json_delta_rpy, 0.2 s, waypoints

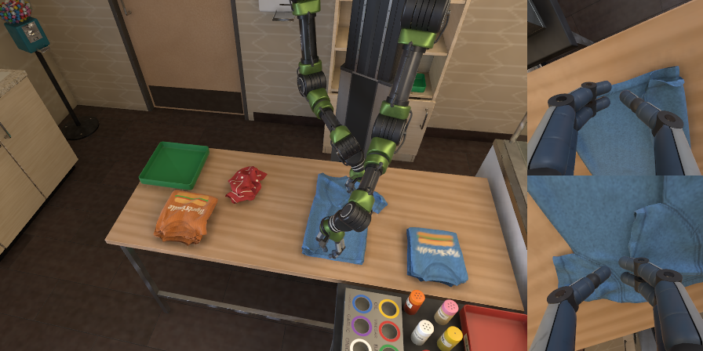R 283 213 57, 0 0 -100, 10 -100 0, 11, tips 0 -14 145, 12 13 147, -12 14 146. L 583 276 57, 11 6 -99, 4 -100 -6, 11, tips 0 15 145, 12 -13 146, -12 -13 147. Base. Camera 1204 587 1190, -49 -48 -73, -65 75 -6

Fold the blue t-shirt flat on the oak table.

{"right": {"position": {"x": 0.4, "y": -0.2, "z": 0.0}, "rotation": {"roll": 0.0, "pitch": 0.0, "yaw": -0.1}, "thumb": {"thumb_x": 0.0, "thumb_y": -0.3, "thumb_z": 0.1}, "index": {"index_x": 0.0, "index_y": 0.2, "index_z": 0.0}, "middle": {"middle_x": 0.0, "middle_y": 0.2, "middle_z": 0.0}}, "left": {"position": {"x": 0.2, "y": 0.2, "z": 0.8}, "rotation": {"roll": -0.1, "pitch": 0.0, "yaw": -0.1}, "grip": 0.09, "thumb": {"thumb_x": 0.0, "thumb_y": 0.1, "thumb_z": 0.0}, "middle": {"middle_x": 0.0, "middle_y": -0.2, "middle_z": 0.0}}, "base": {"forward": 0.1, "left": 0.1, "turn_left": 0.0}}
